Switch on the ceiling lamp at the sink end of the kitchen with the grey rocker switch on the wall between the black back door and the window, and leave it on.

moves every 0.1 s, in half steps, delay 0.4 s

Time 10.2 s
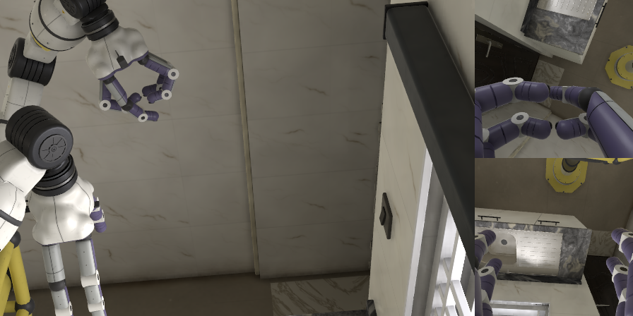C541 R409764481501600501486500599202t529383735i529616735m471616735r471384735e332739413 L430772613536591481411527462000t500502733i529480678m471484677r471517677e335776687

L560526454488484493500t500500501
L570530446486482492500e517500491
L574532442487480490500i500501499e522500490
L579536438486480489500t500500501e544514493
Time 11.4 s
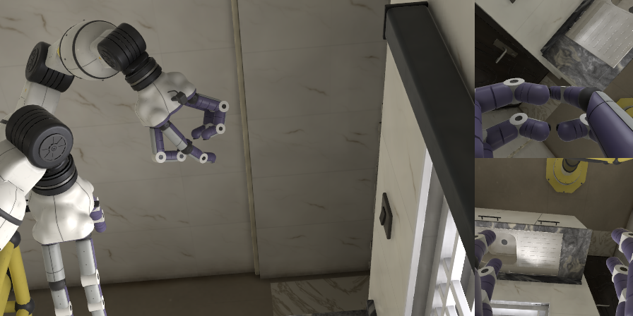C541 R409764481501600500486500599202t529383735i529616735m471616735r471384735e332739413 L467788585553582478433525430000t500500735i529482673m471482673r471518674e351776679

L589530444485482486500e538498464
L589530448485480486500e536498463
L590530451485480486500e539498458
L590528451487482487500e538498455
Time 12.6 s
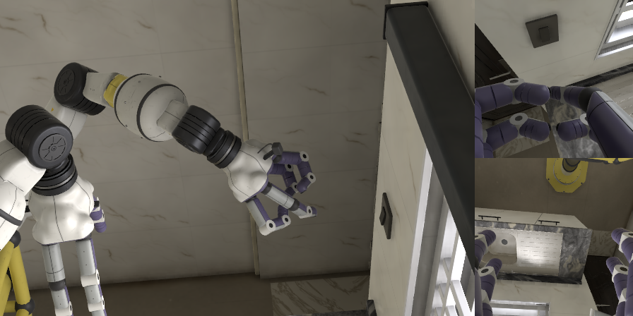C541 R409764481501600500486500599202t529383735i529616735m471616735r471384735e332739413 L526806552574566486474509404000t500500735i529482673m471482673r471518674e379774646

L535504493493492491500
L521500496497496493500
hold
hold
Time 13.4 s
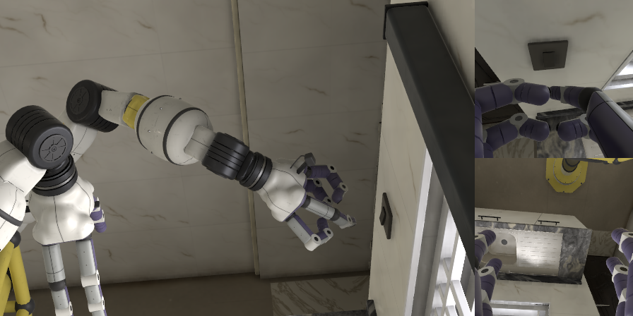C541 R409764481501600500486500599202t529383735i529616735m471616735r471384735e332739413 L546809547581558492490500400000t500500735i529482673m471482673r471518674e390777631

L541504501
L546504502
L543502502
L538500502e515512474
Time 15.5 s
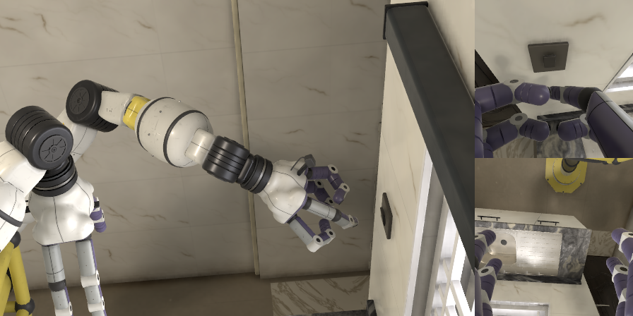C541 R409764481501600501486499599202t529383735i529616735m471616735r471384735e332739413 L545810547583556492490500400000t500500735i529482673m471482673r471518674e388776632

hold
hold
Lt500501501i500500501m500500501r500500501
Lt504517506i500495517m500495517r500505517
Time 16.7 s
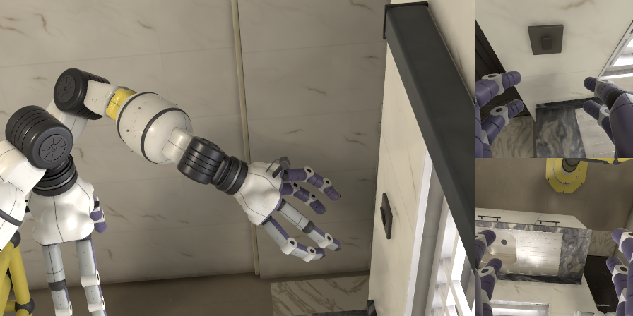C541 R409764481501600501486500599202t529383735i529616735m471616735r471384735e332739413 L533810547581557492490500400147t519584744i529413736m471412736r471588737e382771637

hold
hold
hold
hold
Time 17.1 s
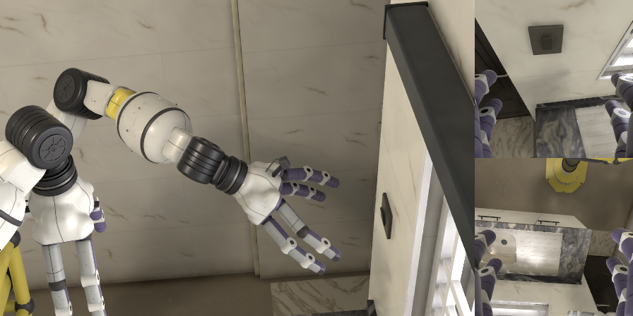C541 R409764481501600501486500599202t529383735i529616735m471616735r471384735e332739413 L533810547581557492490500400202t529616735i529384735m471384735r471616735e382771637

hold
hold
hold
hold
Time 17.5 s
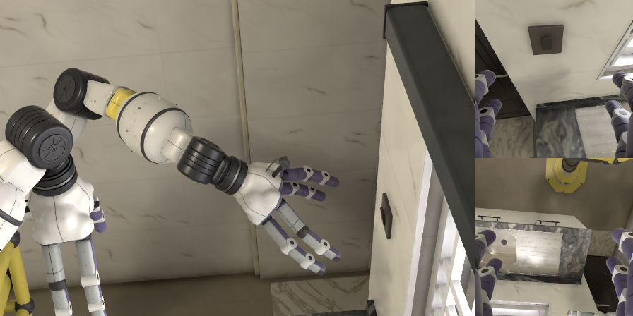C541 R409764481501600501486500599202t529383735i529616735m471616735r471384735e332739413 L533810547581558492490500400202t530617734i529383734m471384734r471616735e382771637

hold
hold
hold
hold
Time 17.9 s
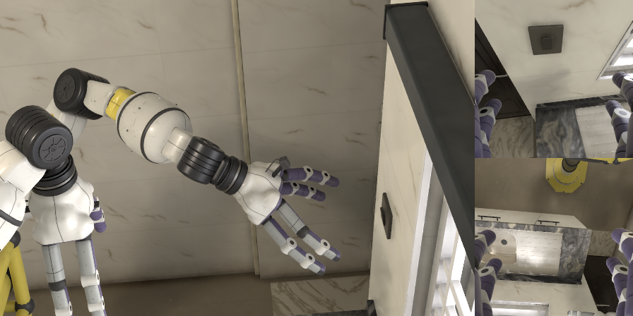C541 R409764481501600501486500599202t529383735i529616735m471616735r471384735e332739413 L533810547581558492490500400202t530617734i529383734m471384734r471616735e382771637

done
